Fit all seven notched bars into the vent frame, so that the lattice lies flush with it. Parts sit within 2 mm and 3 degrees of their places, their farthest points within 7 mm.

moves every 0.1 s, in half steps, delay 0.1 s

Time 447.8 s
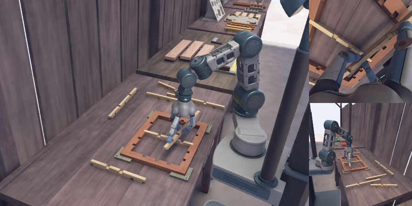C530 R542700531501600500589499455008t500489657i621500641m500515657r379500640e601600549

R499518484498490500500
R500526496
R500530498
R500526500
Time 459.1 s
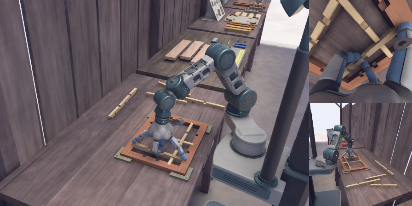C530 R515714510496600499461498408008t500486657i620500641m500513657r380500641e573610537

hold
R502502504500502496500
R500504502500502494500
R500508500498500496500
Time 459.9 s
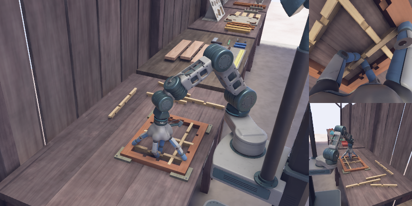C530 R515715510499600498462498408008t500486657i621500641m500513657r380500641e571611537

R500516500
hold
Rm500470479r507500505
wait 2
R500508500t500510495i497500503m500484491r503500503
R500500500t500499500i501500500m500499500r500500501
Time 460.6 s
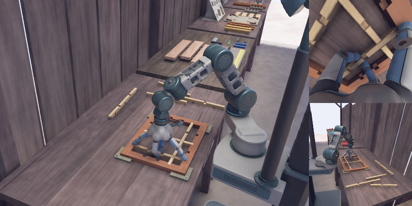C530 R515715510499600498461497408008t500486657i621500640m500513657r379500641e571611537

R500498500t500498500i500500499m500502500
R500498500t500496500i499500500m500504500r499500499
R500492500t500491500i501500499m500510499r502500501
R500482502t500491500i500500501m500510499r501500501
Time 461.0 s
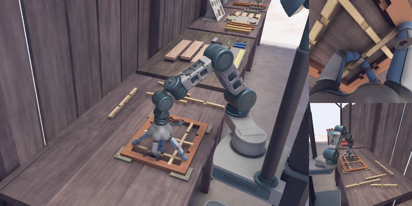C530 R516715510499600498462498408019t500480657i621500640m500518658r379500641e572611537

R498464508500504500500t500495500i502500499m500507499r497500498
R493450520500508500500i502500499m500503500
R480448545500518502500r497500497
R467458573502528502500i501500499
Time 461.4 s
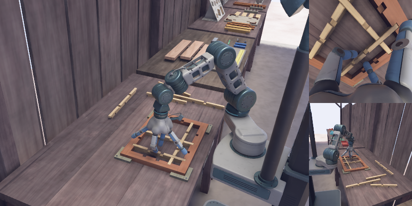C530 R514705514498600498456497410031t500475657i623500639m500525657r377500639e575608540

R454474600502540504500
R445488618500548504500
R443496630500554504500e480520541
R440500632502554506500e474528543
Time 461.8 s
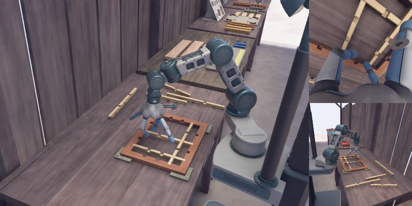C530 R503702538495600499429496430031t500475657i624500638m500525657r376500638e572610548

R440502632502554506500
R441500630500552508500
R441502630498552508500
R441500630498554508500
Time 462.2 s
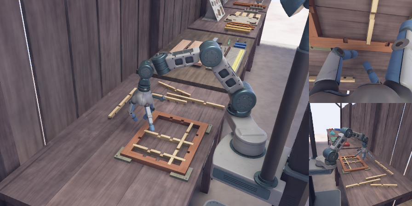C530 R490702566491600501408492462031t500475657i624500638m500525657r376500638e565615558

R441500630500554508500
R439502630500552508500
R439502630498552510500
R441502628498552510500
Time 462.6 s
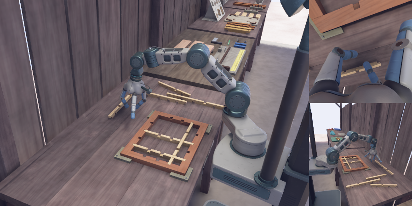C530 R479702590488599503401488496031t500475657i624500638m500525657r376500638e556621566

R445506616498548508500e444564548
R450510598498540508500
R461520570498528506500
R472524543500518504500
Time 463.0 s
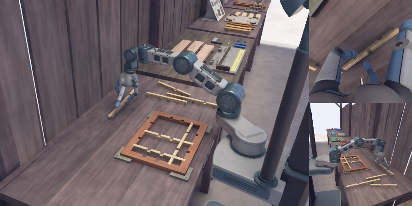C530 R468704615484599505406484530031t500475657i624500638m500525657r376500638e542637578

R483520519
R492512506
R498506500
hold
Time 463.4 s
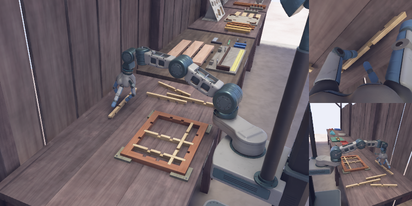C530 R466707618484599506407483534031t500475657i624500638m500525657r376500638e539640579

hold
hold
R498518500t500504500m500495500
R498536500
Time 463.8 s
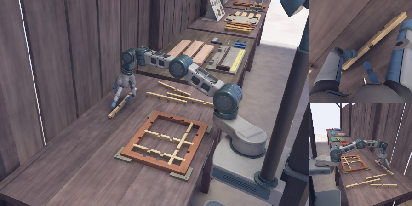C530 R466708618483598506407482533029t500476657i624500638m500524657r376500638e539641579

R500540498t500504500m500495500
R500528500t500504500m500495500
R500516500t500504500m500495500
R500508500t500504500m500495500
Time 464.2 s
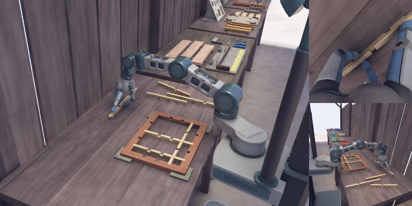C530 R465715618484598506407482533017t500482657i624500638m500518657r376500638e539643579

Rt500504500m500495500
Rt500504500m500495500
R502492500t500499500m500498499
R504480498t500507496i499500501m500487493r501500501
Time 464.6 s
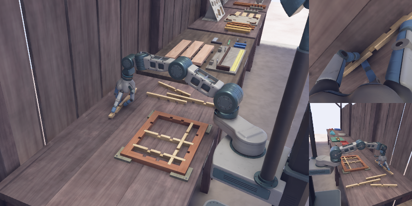C530 R466715618484598506407483533012t500484658i624500638m500515658r376500638e539642579

R508462494t500515491i496500504m500477485r504500504
R514446489t500520488i493500506m500471480r507500506
R525442471i492500506m500473481r507500506e537456488
R536446449i493500506r507500506
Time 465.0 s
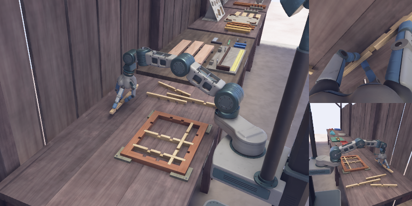C530 R469705615483598506407482533008t500485656i622500640m500512656r378500640e544635578

R549462426498502498500
R558480408498502496500r508500506
R562492396498502496500
R564496395498502496500i492500506r507500506
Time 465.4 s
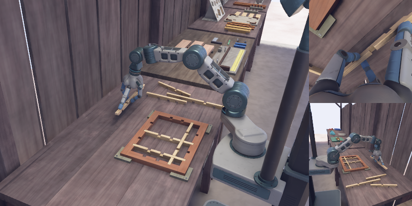C530 R478700599485599506408483534008t500485656i621500641m500512656r379500641e553625572

R565500393496502496500
R565500393496502496500
R565500393498502496500i493500505
R565498393498500494500r508500506
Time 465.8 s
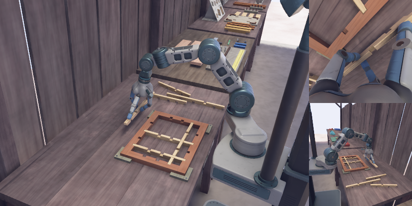C530 R492700577486599505408485536008t500485656i621500641m500512656r379500641e567614562

R563500393e550480462
R562500395496502496500e547482466
R562498396496502496500
R556498400498502496500
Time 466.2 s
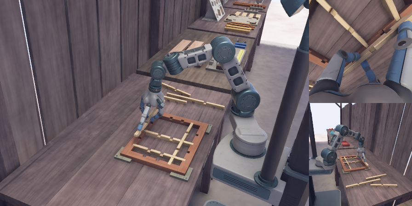C530 R508700552489599504408488538008t500486656i621500640m500512656r380500641e581607551

R547500418498500496500
R535502439498500496500
R517510465
R507520484
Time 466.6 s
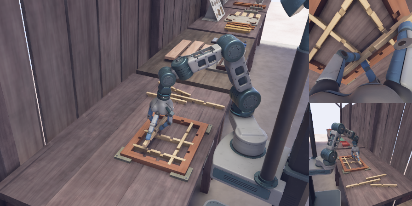C530 R515701538491599504408490538008t500486656i621500640m500512656r380500641e585604547

R500528496
R498530502
R496524502
R498516500
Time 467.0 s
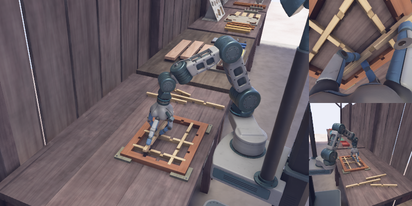C530 R515707538492600504408491538008t500486656i621500640m500512656r380500641e582606547

R500508500
hold
hold
hold
R500500500
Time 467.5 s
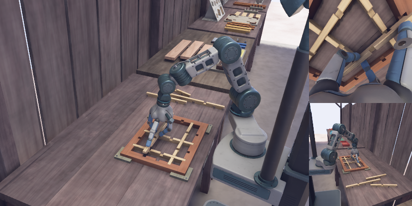C530 R515708538491600504408491538008t500486656i621500640m500512656r380500641e582606547

R498504502498498496500
R498508502
R498510502
R502508500
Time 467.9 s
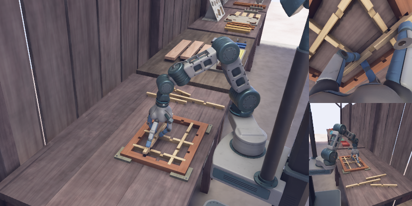C530 R515709538493600503408493537008t500486656i621500640m500512656r380500641e580607547

R502508500
R500510500
R498510500
R500510502
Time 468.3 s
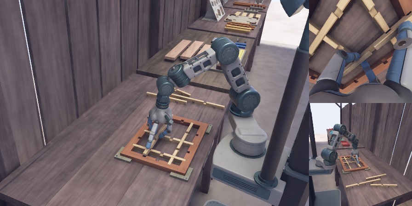C530 R515711538493600503408493538008t500486656i621500640m500512656r380500641e579607547

R500510502
R500512502
R502512500
R502510500t500519488m500474482r507500505
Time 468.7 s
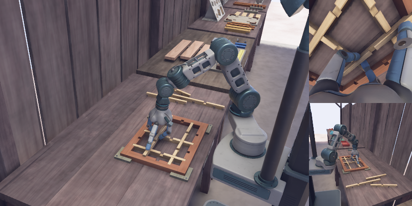C530 R515713538493600503408492538008t500486656i621500640m500512656r379500641e579608547

hold
hold
hold
R502502500498502500500
hold
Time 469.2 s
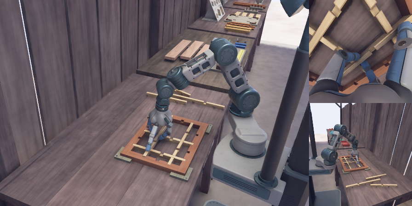C530 R515713538494600505408492537008t500486656i621500641m500512656r379500640e578608546

R504500498498502500500
hold
R502500498498502500500
R502504500
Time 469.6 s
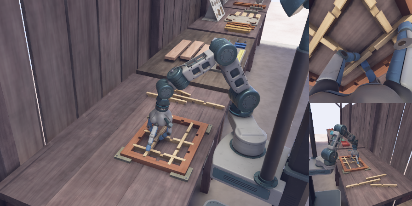C530 R515713538494600504408493538008t500486656i621500641m500513656r380500641e578608546

R500508500498500500500
R500510502
R500510502
R500512502
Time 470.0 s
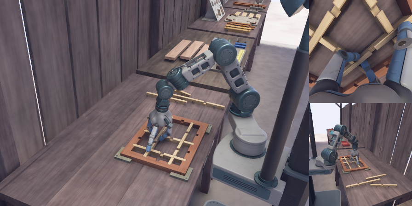C530 R515715538494600503408493538008t500486656i621500641m500512656r380500641e577608546

R502514502
R502514502
R502516502
hold
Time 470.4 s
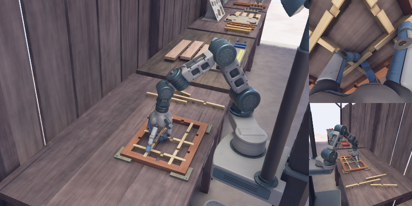C530 R515715538493600503408493538008t500486656i621500640m500512656r379500640e577609546

Rt500518490m500472481
hold
R502514502t500514492i495500504m500478486r505500504
R502508502t500505498i498500501m500492496r502500501
R502500502t500499500i499500500m500501500r500500499
Rt500497500i500500501m500503500r500500501
R502498502t500495500i499500501m500505500r501500501
R502490500t500491500i501500500m500510500r501500501
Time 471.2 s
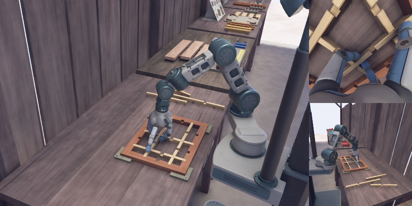C530 R515715538494600503408493538013t500483656i622500639m500515657r379500640e577608547

R500480500t500494501i501500499r498500498
R502464506500496500500
R505450518500494500500i501500499r497500498
R514450545500488500500
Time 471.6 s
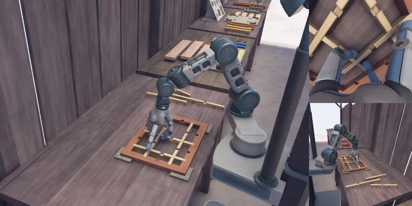C530 R516710539494600503407493536029t500476657i623500639m500524657r378500639e581606548

R519458575502480498500r499500499
R522474607502470496500e535500533
R523488627502464496500t500499500
R528496637500462496500
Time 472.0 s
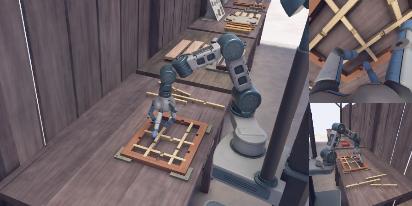C530 R520702557495600503402494520030t500476657i624500638m500525657r376500638e588605555

R526498641500462498500
R526502641502462498500
R526502639502462498500
R526500639502462496500
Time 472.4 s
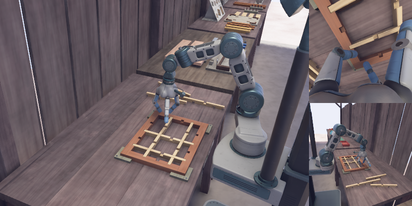C530 R525702583496600501400496495031t500475657i624500638m500525657r376500638e590606563

R526500641502462496500
R526500639502462498500
R526500639502462498500e491538564
R526500639502462498500e489546568
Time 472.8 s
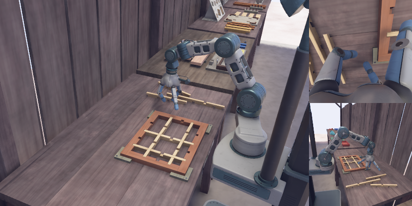C530 R531702612497600500405498468031t500475657i624500638m500525657r376500638e588611575

R526502639502462498500
R524502639502462498500
R522502637502462498500
R521506625502466498500
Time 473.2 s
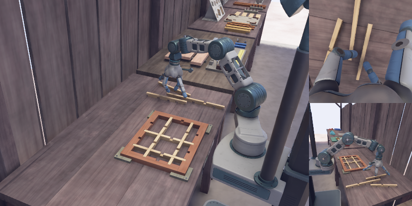C530 R537702642499600500418499443031t500475657i624500638m500525657r376500638e585621591

R517512609502472498500
R511518577502480500500
R504524546502486500500
R499520520
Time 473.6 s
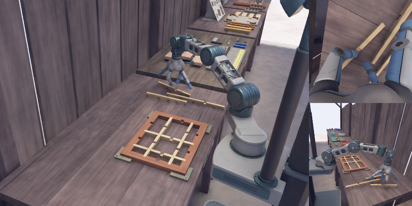C530 R542705666500600499433499426031t500475657i624500638m500525657r376500638e579638606

R496514506
hold
hold
hold
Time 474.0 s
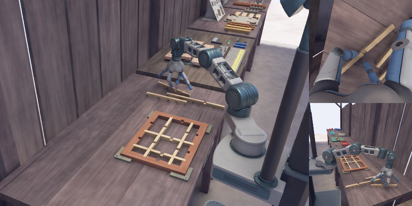C530 R541707668500600500434500425031t500475657i624500638m500525657r376500638e579639606

hold
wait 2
R498500498
hold
hold
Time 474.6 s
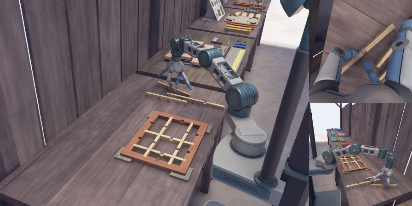C530 R541707667500600500434500425031t500475657i624500638m500525657r376500638e579639606

hold
R500518502t500505500m500496500
R500534500
R500538500t500505500
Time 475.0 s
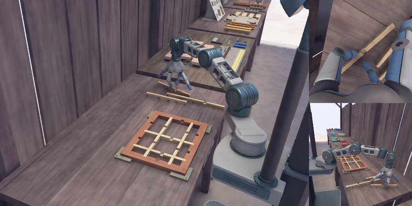C530 R541710667500600500434500425026t500478657i624500638m500523657r376500638e578640606

R500528500t500505500m500496500
R502518500t500505500m500496500
R500508500t500505500m500496500
R500502500t500505500m500496500
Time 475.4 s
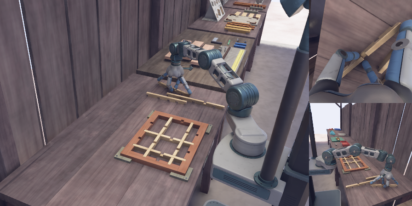C530 R541715667500600500434500425016t500484658i624500638m500518657r376500638e579641606

Rt500505500m500496500
R500492500t500501500m500499500
R500480498t500507496i499500501m500488494r503500503e504500500
R500462496500498500500t500515491i496500504m500477486r507500506
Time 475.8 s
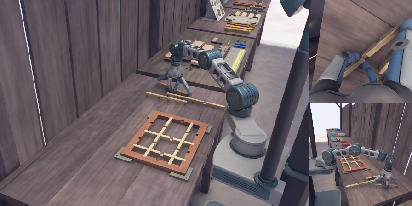C530 R541714667500600500434500425011t500487658i624500638m500517658r376500638e579641606

R500448490t500519487i493500506m500470480
R497442470500498500500i493500506r507500505
R496448442500496500500t500519488i493500506r507500505
R498462412500492500500t500518489
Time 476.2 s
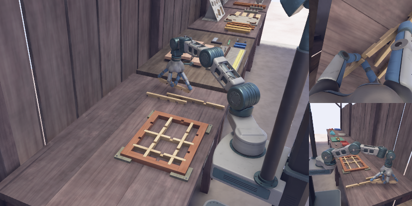C530 R540704663500600500435500424008t500489656i621500641m500515657r380500641e582632601

R495478388498490500500i492500506
R491492374498490500500
R493498370498490500500
R493500368498488500500
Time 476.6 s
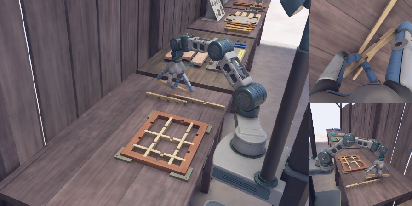C530 R539700639500600501440500420008t500489656i620500641m500515657r380500641e589617586

R493500368498488500500e531462433
R491500368496488500500e531470437
R493498368496490500500
R491500370498490500500
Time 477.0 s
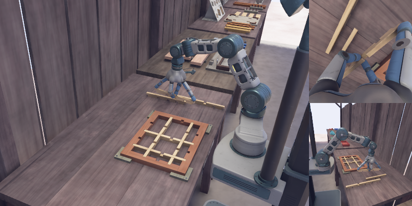C530 R538700615500600500447500415008t500489656i620500641m500515657r380500641e594611575

R491500370498488500500
R491500370498488500500
R491498370498488500500
R491500372498488500500m500470480
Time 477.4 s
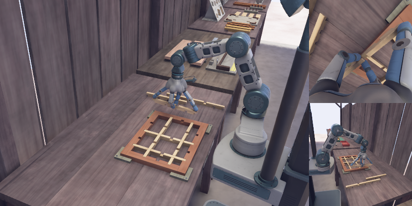C530 R537700587499600500453500412008t500489656i620500641m500515657r380500641e598605563

R493500378496490500500
R494500402496492500500
R495502428498494500500
R498510458
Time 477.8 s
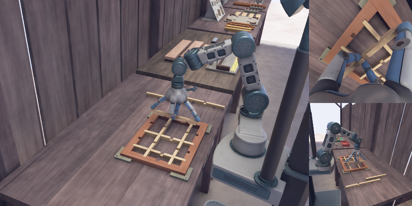C530 R535700562499600499460499408008t500488656i620500641m500515657r380500641e600602555

R499518480
R498526494498498500500e490512498
R498530498
R500526500
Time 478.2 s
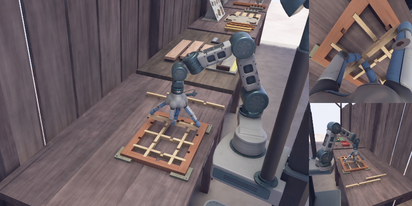C530 R535704556499600499462499408008t500488656i620500641m500515657r380500641e598604554

R500518500
hold
hold
hold
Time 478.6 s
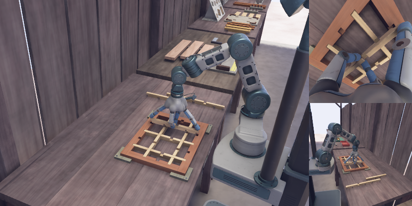C530 R535707556499600498462498408008t500488656i620500641m500515657r380500641e597604554

hold
R500502502
R500504502498500500500
R500506502
R500508502
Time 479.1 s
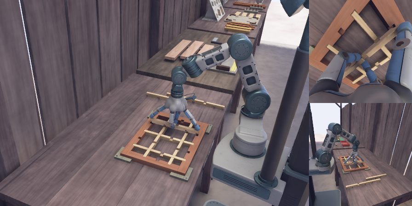C530 R535708556499600498462498408008t500488656i620500641m500515657r380500641e597605554

R500510500
R500510500
R500510500
R500510500t500517490m500470479
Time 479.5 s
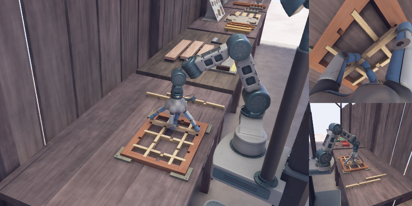C530 R535710556499600498462497408008t500488656i620500641m500515657r380500641e595605554

R500510500
R500510500
R500510500
R498512500
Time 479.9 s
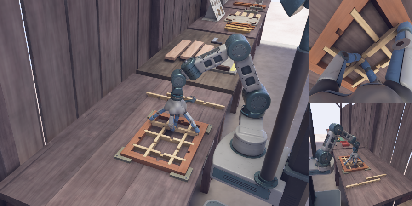C530 R535712556499600498462497408008t500488656i620500641m500515657r380500641e594606554

R498510500
hold
R500510500
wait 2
R498508502500502500500
R496504502500504500500
